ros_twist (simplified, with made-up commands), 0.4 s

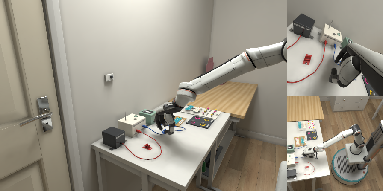R 704 90 50, 1 0 -100, 95 -31 1, 13, tips 25 42 154, 25 91 156, 9 62 105, -14 57 94, -31 55 85. Base. Camera 209 851 528, 62 -74 -28, -77 -64 -2

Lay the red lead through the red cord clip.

twist: {linear: {x: -0.081, y: 0.224, z: 0.002}, angular: {x: 0.02, y: 0.01, z: -0.25}}
gripper: {position: 0.012}
thumb: {thumb_x: 0.000, thumb_y: 0.000, thumb_z: 0.000}
index: {index_x: 0.000, index_y: 0.000, index_z: 0.000}
middle: {middle_x: 0.000, middle_y: 0.000, middle_z: 0.000}
ring: {ring_x: 0.000, ring_y: 0.000, ring_z: 0.000}
little: {little_x: 0.000, little_y: 0.000, little_z: 0.000}
cmd_vel: {linear: {x: 0.000, y: 0.000}, angular: {z: 0.000}}
